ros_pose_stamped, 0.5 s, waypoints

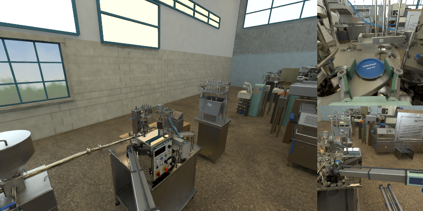R 921 -690 1016, -10 -99 -3, -99 10 0, 73. Base. Camera 21 104 1752, 68 -68 -29, -71 -71 0
pose: {position: {x: 0.9208, y: -0.6896, z: 1.0158}, orientation: {x: 0.481, y: -0.532, z: 0.466, w: 0.518}}
gripper: {position: 0.0729}
base: {forward: 0.0000, left: 0.0000, turn_left: 0.000}

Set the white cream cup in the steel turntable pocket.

pose: {position: {x: 0.9208, y: -0.6896, z: 1.0104}, orientation: {x: 0.481, y: -0.532, z: 0.466, w: 0.518}}
gripper: {position: 0.0640}
base: {forward: 0.0000, left: 0.0001, turn_left: 0.000}
